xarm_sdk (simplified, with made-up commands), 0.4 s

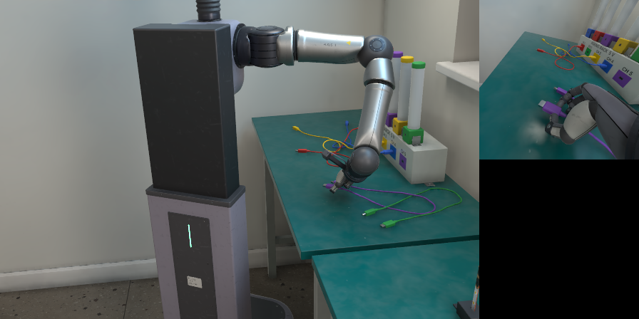R 49 -352 21, 5 55 -83, 100 -9 0, 6, tips 15 25 91, 16 51 92, 6 37 55, -8 35 49. Base. Camera -1225 -650 653, 84 38 -38, 39 -92 -5
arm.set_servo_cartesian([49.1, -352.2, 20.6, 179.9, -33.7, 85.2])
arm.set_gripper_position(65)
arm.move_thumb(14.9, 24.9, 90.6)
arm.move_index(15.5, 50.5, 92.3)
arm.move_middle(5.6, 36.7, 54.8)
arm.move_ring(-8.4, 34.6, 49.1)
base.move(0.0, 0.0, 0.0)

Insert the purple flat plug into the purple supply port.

arm.set_servo_cartesian([49.3, -352.5, 22.7, 179.8, -33.8, 85.2])
arm.set_gripper_position(0)
arm.move_thumb(15.0, 28.3, 89.1)
arm.move_index(16.0, 47.2, 90.9)
arm.move_middle(5.6, 37.2, 55.3)
arm.move_ring(-8.4, 35.1, 48.8)
base.move(0.1, 0.0, 0.0)
